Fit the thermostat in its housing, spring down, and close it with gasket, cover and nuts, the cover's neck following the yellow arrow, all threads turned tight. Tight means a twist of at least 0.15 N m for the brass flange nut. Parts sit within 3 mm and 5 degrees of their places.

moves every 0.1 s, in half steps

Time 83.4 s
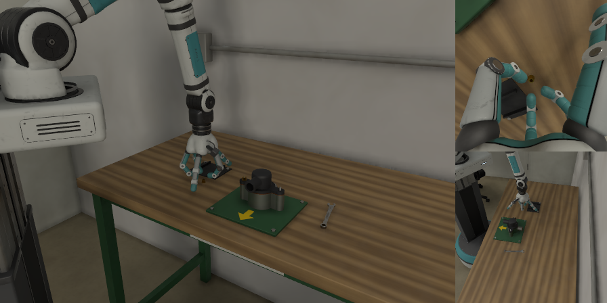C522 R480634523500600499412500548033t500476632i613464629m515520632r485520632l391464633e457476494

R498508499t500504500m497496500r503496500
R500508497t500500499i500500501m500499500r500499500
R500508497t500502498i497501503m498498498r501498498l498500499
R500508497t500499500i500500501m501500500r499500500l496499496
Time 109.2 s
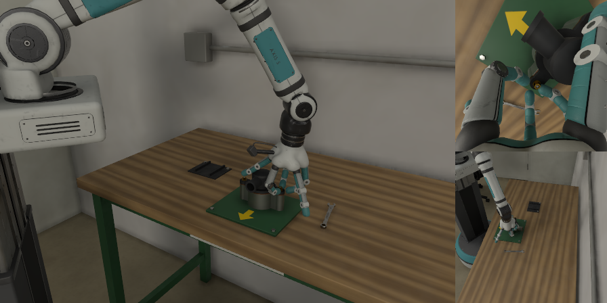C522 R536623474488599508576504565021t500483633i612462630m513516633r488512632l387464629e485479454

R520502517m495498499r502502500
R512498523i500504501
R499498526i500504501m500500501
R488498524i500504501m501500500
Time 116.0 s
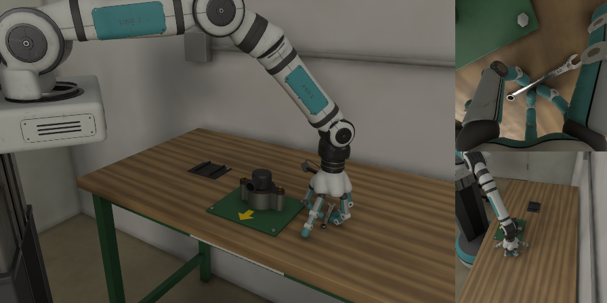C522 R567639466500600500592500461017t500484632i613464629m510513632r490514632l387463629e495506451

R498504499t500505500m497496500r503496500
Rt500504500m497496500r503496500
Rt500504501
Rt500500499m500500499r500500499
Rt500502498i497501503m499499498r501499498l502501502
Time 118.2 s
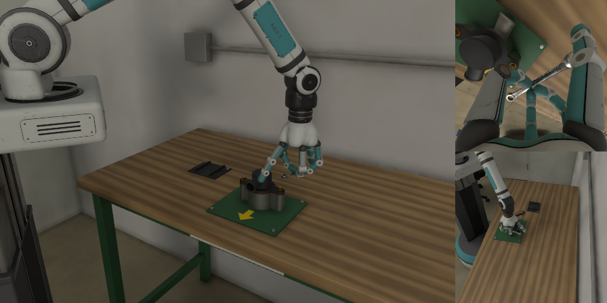C522 R546609474501600500561499421008t500488632i594469643m507510632r493510632l402468641e480470454

R386488543500560503500
R384494542502560501500
R384498542500558500500
R383500540500552500500
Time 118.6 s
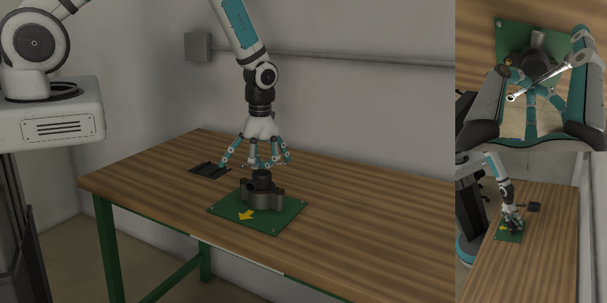C522 R518607485501600500516500401008t500488632i594469643m507510632r493510632l402468641e469460460

R386502540502548501500
R395504538502540501500
R408508532502530501500
R427512525502516501500
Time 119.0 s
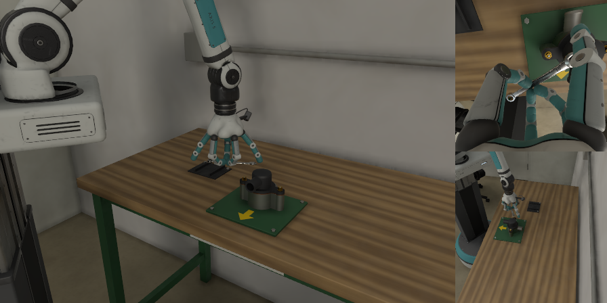C522 R497609493501600500490500401008t500488632i594469643m507510632r493510632l402468641e460455467

R443514518
R465516510
R485518503
R496512499
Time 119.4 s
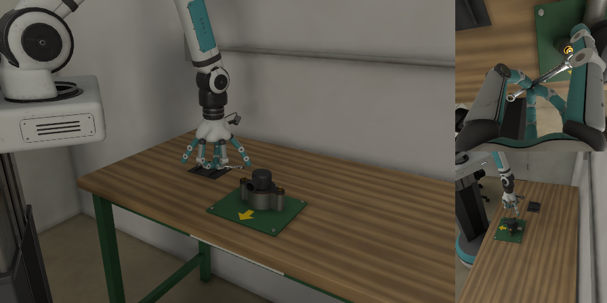C522 R490613495500600500489500401008t500488632i594469643m507510632r493510632l402468641e459456471

hold
R500498497500500500500
hold
Rm499497498r500498500l501501500
hold
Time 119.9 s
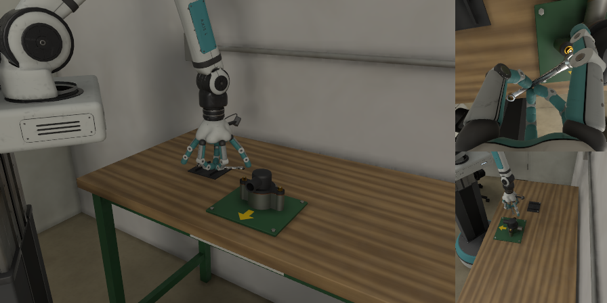C522 R491613495500600500489500401008t500488632i594469643m507510632r493510632l403468641e459456471

Rl501501501
Rl504501502
hold
Rl501500501
R498500499l501500500
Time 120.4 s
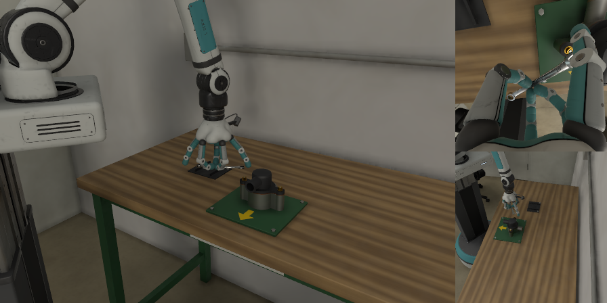C522 R491613495500600500489500401008t500488632i594469643m507510632r493510632l406470643e459456471

R497508497
R493520496503502500500l500500499
R491530495506502499500l500500499
R492532494506502499500
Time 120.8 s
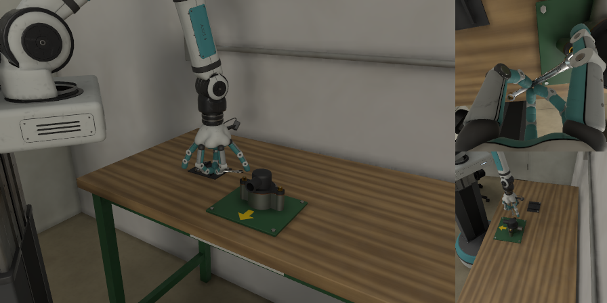C522 R490618495500600502488502401008t500488632i594469643m507510632r493510632l407470643e462459473

R494524495506502499500
R497516497506502499500
hold
R498500496501500498500
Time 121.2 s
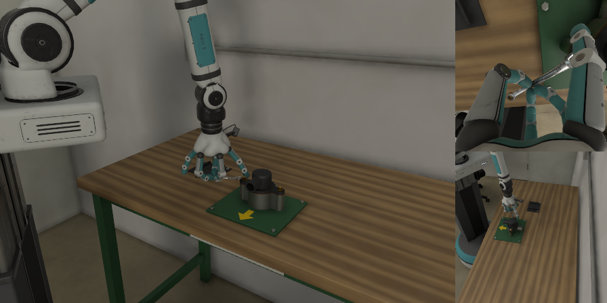C522 R489622495500600505487505401008t500488632i594469643m507510632r493510632l407470642e464462473

hold
R498498499
hold
hold
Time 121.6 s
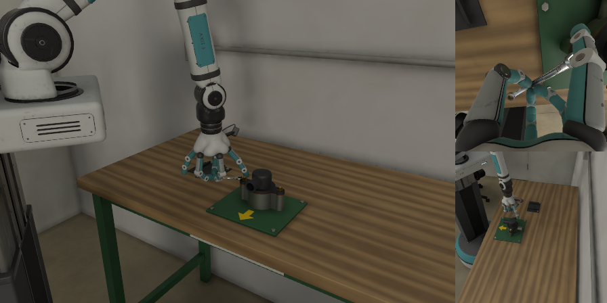C522 R489622495501600505487505401008t500488632i594469643m507510632r493510632l407470642e464462473

R503498497
R507500498
R508500499
R508498499
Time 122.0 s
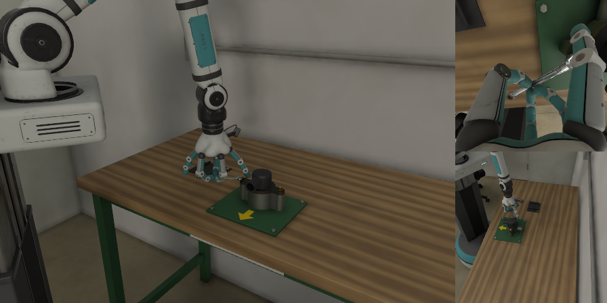C522 R490622495501600505487505401008t500488632i594469643m507510632r492510632l407470642e465462473

R509496502500504500500
R507496504500508500500
R507498498500498500500
R506498490501486498500
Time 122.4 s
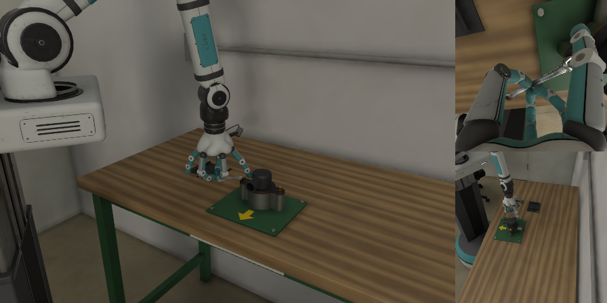C522 R491622496500600505484505401008t500488632i594469643m507510632r492510632l407470642e465463473

R508496494501492498500
R509496502501504498500m501497499l500500501
hold
R503498500500502500500
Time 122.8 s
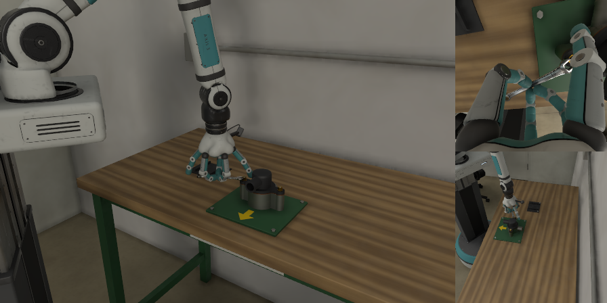C522 R492622495501600505487505401009t500488632i594469643m507510632r492510633l406470643e465463473

hold
hold
R498496496506500499500
R494498495511498499500
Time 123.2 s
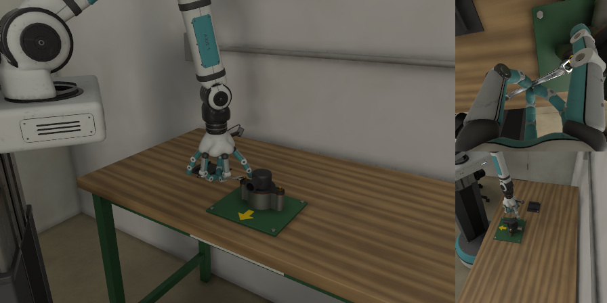C522 R492622495500600506487506401009t500488632i594469643m507510632r492510633l407470643e465463473

R492498494511498499500
R494498495511498499500
R497498495513498500500
R497498495513498500500
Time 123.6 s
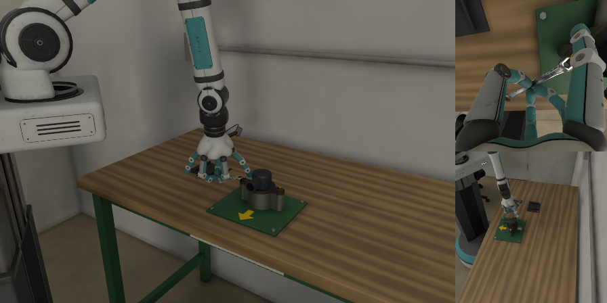C522 R492622495501599515488515402008t500488632i594469643m507510632r492510633l407470643e467462470

R497498495514498499500
R498498496514498499500
R501500496514498499500
hold
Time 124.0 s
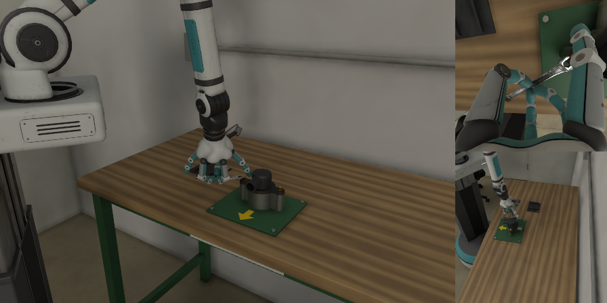C522 R491622495501597525490525404008t500488632i594469643m507510632r492510633l407470643e469462467

R500498497
hold
hold
hold
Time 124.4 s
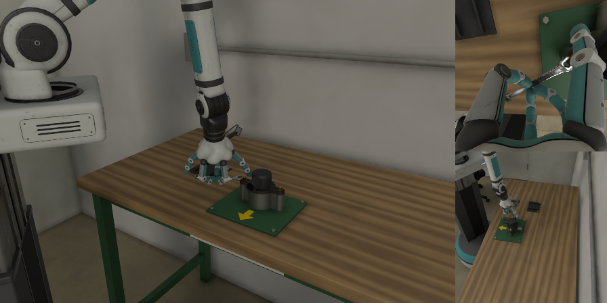C522 R491622495501597526490526404008t500488632i594469643m507510632r492510633l407470643e469462466

R500498497500502500500
R503498497497504500500
R504496498494502501500r501498498
R503496500494500501500
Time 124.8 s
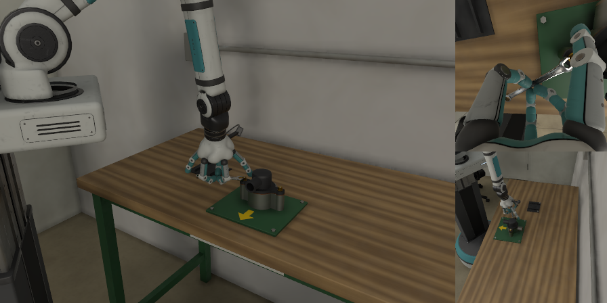C522 R492622495501597523488523403008t500488632i594469643m507510632r492510632l407470643e469462467

R501498498494498501500
R501500496492496501500
R503498497492500501500
R503498500492504501500
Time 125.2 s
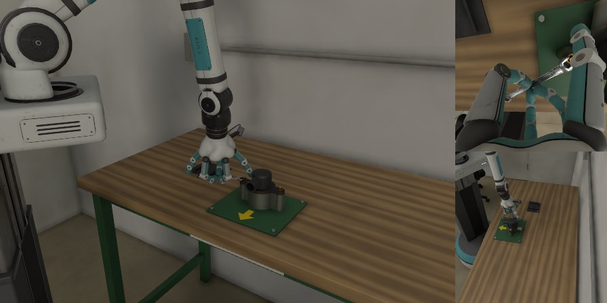C522 R493622494500598518488517402008t500488632i594469643m507510632r492510632l407470643e468462468

R499498502490504502500
R499498502490504502500
R500498500497500500500
R501498496507498498500
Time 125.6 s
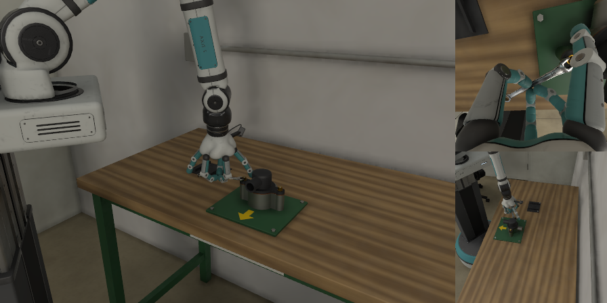C522 R493622495500599514487514402008t500488632i594469643m507510632r492510632l407470643e467462470

R501498493510498498500
R501498496508498499500
hold
hold
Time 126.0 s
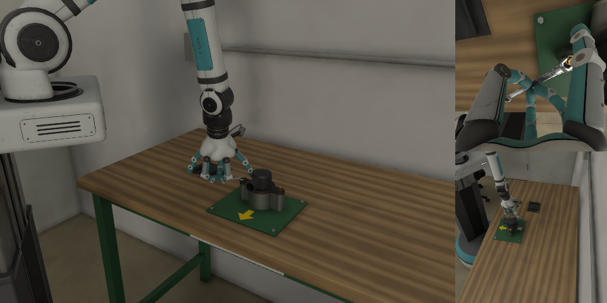C522 R493622495500598518488518402008t500488632i594469643m507510632r492510632l407470643e468462468

hold
R503500497498498499500
R505500497498496496500
R506498499500498497500
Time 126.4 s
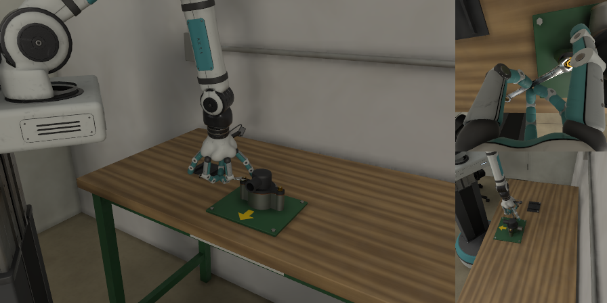C522 R494622495501598517490517402008t500488632i594469643m507510632r492510632l407470643e468463468

R504498501500502500500
R504498501500504500500
R503498503500506500500
R502498507500516500500
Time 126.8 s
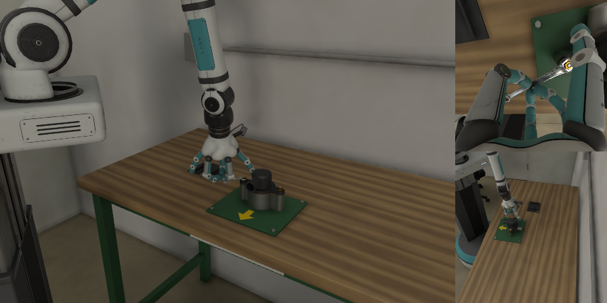C522 R495622496502598517486517403008t500488632i594469643m507510632r492510632l407470643e468463469

R503498513500528500500
R503498515501532498500
R503498518501532498500m501496499
R503498518500528500500
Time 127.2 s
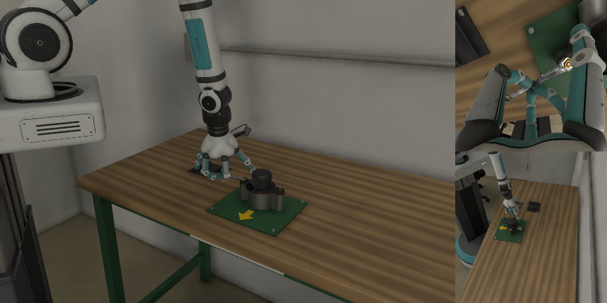C522 R496622499506598517464517408009t500489632i594469643m507510633r493511632l407470643e467463471

R503498515500526500500m501496498
R498498514500522500500
R497498513500518500500
R497500513500516500500m499496498
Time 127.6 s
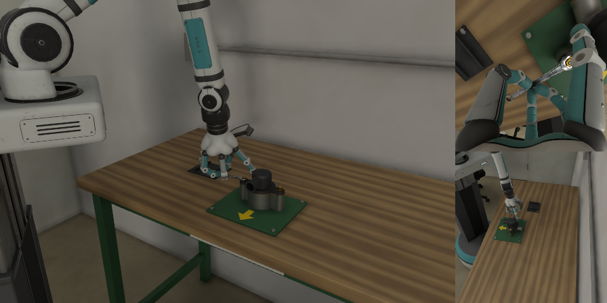C522 R496622501508599515451517414009t500489632i594469643m510511633r494511632l407470643e465463474

R497500516500516500500
R497498516500514500500
R498498512500512500500m497496497
hold
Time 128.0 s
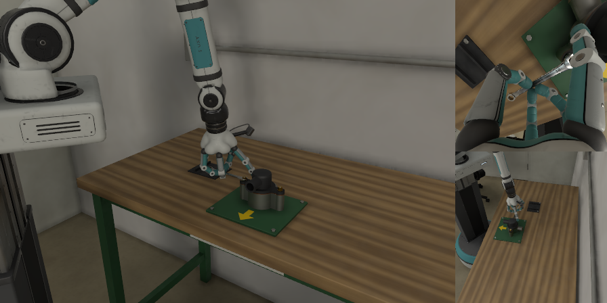C522 R496622504510599514443517420009t500489631i594469643m510511633r494511632l407470643e464463475

Rt500502499
Rr499496498
R497498503
hold
Rt500501499
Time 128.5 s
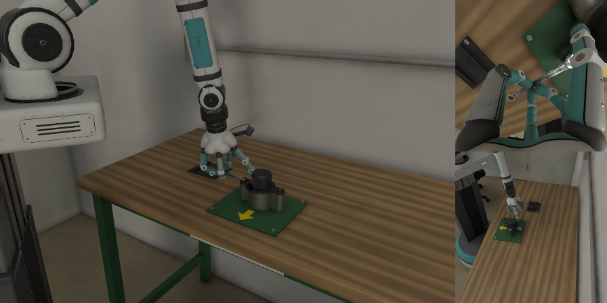C522 R496622504510599514442517420009t500489632i594469643m509511633r494511632l407470643e464463476

hold
R496498499499494502500
R495498493495486503500m497496497
R495498491493486505500r499496498
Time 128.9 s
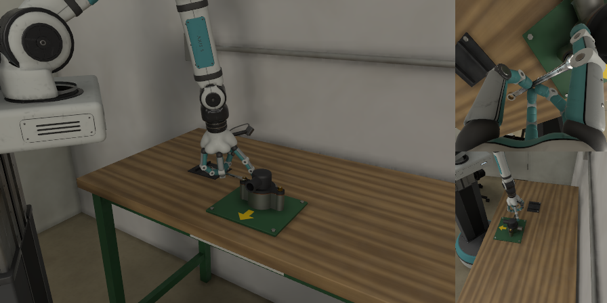C522 R496622504508599513446515417009t500489632i594469643m509511633r494511632l407470643e464463476

R495498491493488505500
R495498493495492503500t500502499
hold
hold
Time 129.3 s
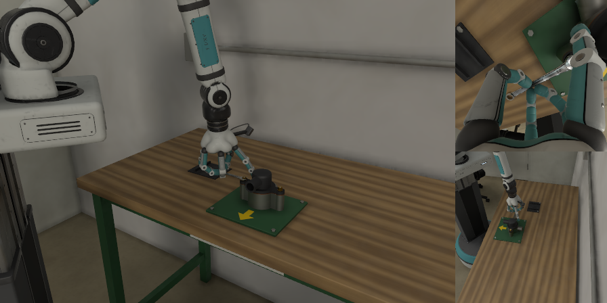C522 R495622503505599510450511414009t500488632i594469643m508510632r493510632l407470643e464464476

hold
R494498498
R493498499
R490498499
